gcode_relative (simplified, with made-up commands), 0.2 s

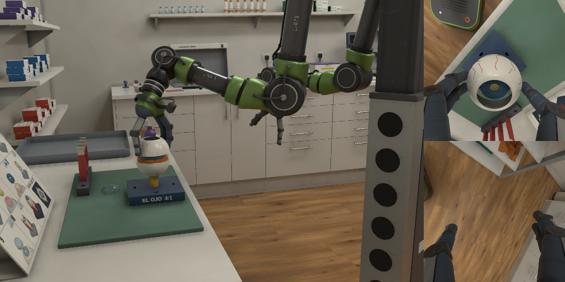R 538 -222 59, 42 0 -91, 91 0 42, 126, tips 0 -75 146, 12 74 147, -12 74 147. L 395 472 156, 0 0 -100, -13 99 0, 87, tips 0 53 145, 12 -51 147, -12 -51 147. Base. Camera -560 1181 448, 69 -68 -23, -71 -71 -2

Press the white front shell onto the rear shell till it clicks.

T2 G91 G1 X-0.2 Y-0.3 Z-5.8 A0.0 B0.0 C0.0 S71.8
